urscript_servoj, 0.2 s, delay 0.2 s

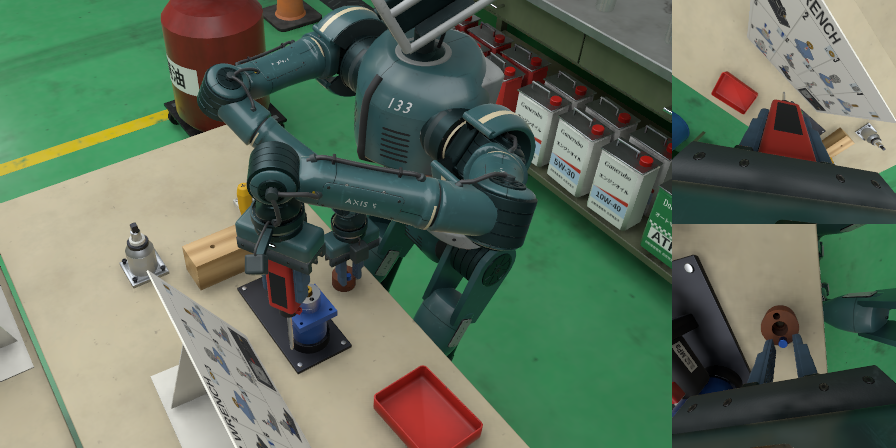R joints 97 -8 -115 114 -94 63 31, 231 70 42, -1 1 -100, -100 -1 1, 25. L joints 127 45 -107 77 115 -106 61, 488 300 372, -3 -1 -100, 49 -87 0, 42. Torso joints 402. Base. Camera 808 954 1163, -39 -62 -68, -85 53 -1
servoj([1.6955, -0.1340, -2.0114, 1.9914, -1.6419, 1.0953, 0.5349]) # right
rq_move(198) # right
servoj([2.2212, 0.7897, -1.8705, 1.3506, 1.9984, -1.8537, 1.0654]) # left
rq_move(158) # left
set_torso([0.402])
set_base([0.000, 0.000, 0.0000])

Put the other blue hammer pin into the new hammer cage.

servoj([1.6954, -0.1312, -2.0123, 1.9920, -1.6423, 1.0950, 0.5326]) # right
rq_move(251) # right
servoj([2.2230, 0.7883, -1.8696, 1.3488, 1.9995, -1.8560, 1.0653]) # left
rq_move(193) # left
